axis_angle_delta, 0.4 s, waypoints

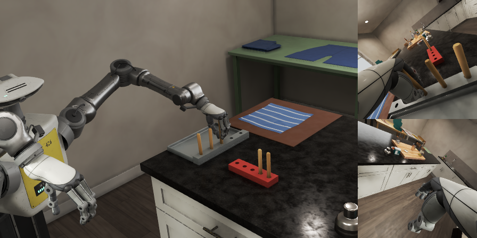R 543 -382 1247, 0 0 -100, 100 0 0, 71, tips 11 7 134, 25 95 136, 6 95 135, -11 96 131. L 620 539 983, 23 -8 -97, -92 29 -24, 5, tips 16 -36 134, 25 -59 135, 6 -55 135, -11 -52 132. Base. Camera 1103 -1010 1791, -36 84 -40, 93 35 -11

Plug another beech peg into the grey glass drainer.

right position: 0.0 0.0 0.0; gripper: 7.1; thumb: 0.0 0.0 0.0; index: 0.0 0.0 0.0; middle: 0.0 0.0 0.0; ring: 0.0 0.0 0.0
left position: 0.0 0.0 -0.6; rotation: -0.13 0.99 0.04 0.1; gripper: 0.0; thumb: -0.3 -0.9 -0.3; index: -0.2 0.9 -0.4; middle: 0.0 0.2 -0.1; ring: 0.0 -0.1 0.0
base: 0.0 0.0 0.0
